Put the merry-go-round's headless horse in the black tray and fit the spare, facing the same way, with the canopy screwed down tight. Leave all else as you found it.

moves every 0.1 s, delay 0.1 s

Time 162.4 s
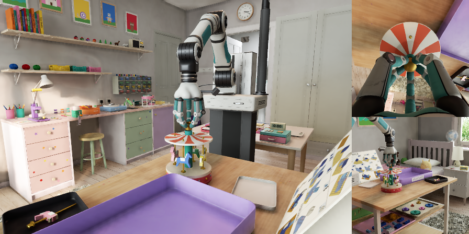C509 R512537447500600500401500486023t500481646i518494647m511516646r488516646l481494646e547431526

R498504500501555500500
R498504500501555499500
R498504500500555499500
R499504500500555500500
R499504500500555500500
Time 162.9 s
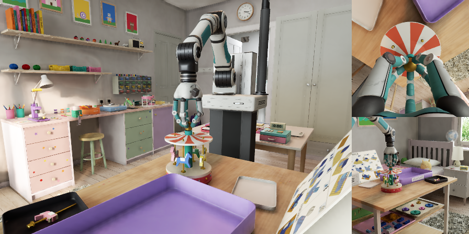C509 R512538447500600500436500576023t500480646i518494647m511516646r488516646l481494646e547431526

R499504500501555500500
R499504500501551500500
R499504499500533500500
hold
hold
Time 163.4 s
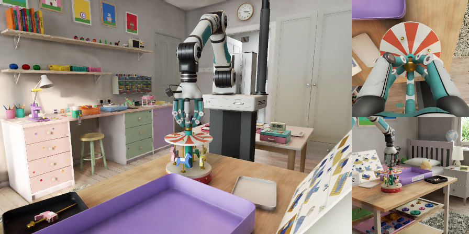C509 R512538447500600500517500598023t500481646i518494647m511516646r488516646l481494646e547431526

hold
R499503499t500506497i489505494m493491495r506490494l511504494
R499502499t500499500i499500500m500499500r500499500l501500500
Ri501500500m500501500r500501500l499500500
hold
Rt500500499i500500499m500500499r500500499l500500499
R499502500500497499500t500499500i501500500m500500499r499500500l499500500
R498502500500479499500t500495500i505498500m503504500r497504500l495498500
R498502499500459500500t500490500i510497499m506508500r494507500l490497500
